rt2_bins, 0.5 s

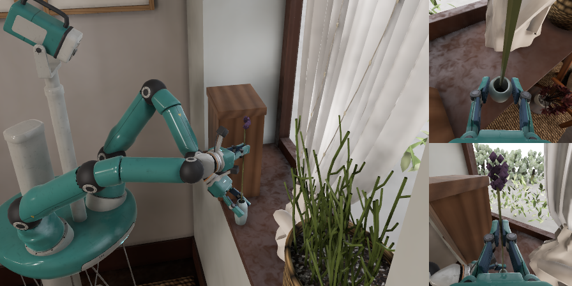R 621 239 298, 18 97 -14, 98 -18 0, 5. L 626 238 63, 76 9 -64, 12 -99 0, 42. Camera 1169 -795 1011, -46 73 -51, 84 54 0

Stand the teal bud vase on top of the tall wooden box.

0 128 128 83 128 128 128 255 128 128 128 128 128 128 168
